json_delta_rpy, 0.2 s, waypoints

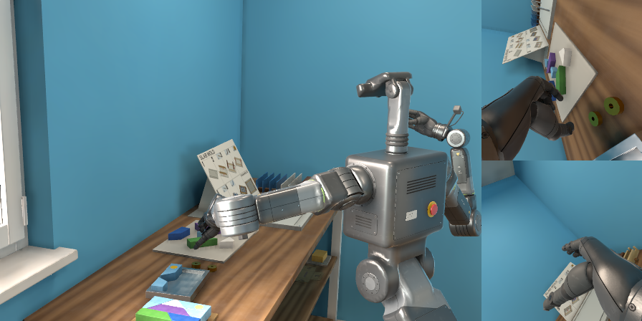R 282 -399 461, 63 77 8, 73 -62 29, 96, tips 15 -12 123, 21 106 124, 4 106 125, -13 107 122, -28 104 102. L 464 370 78, 53 33 -78, -53 85 0, 30, tips 15 -16 124, 15 -78 125, 7 -43 74, -10 -40 66, -21 -39 60. Base. Camera -971 1384 736, 76 -62 -21, -63 -78 2

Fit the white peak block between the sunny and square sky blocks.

{"right": {"position": {"x": 0.3, "y": -0.1, "z": -0.1}}, "left": {"position": {"x": 6.8, "y": -17.8, "z": 0.8}, "rotation": {"roll": 0.0, "pitch": -0.1, "yaw": -13.5}, "grip": 0.32, "thumb": {"thumb_x": 0.1, "thumb_y": 0.4, "thumb_z": 0.0}, "index": {"index_x": -0.8, "index_y": 0.6, "index_z": 0.0}, "middle": {"middle_x": 0.0, "middle_y": 0.0, "middle_z": 0.1}, "ring": {"ring_x": -0.1, "ring_y": -0.2, "ring_z": -0.2}, "little": {"little_x": 0.3, "little_y": 0.1, "little_z": 0.0}}, "base": {"forward": 0.0, "left": 0.1, "turn_left": 0.0}}
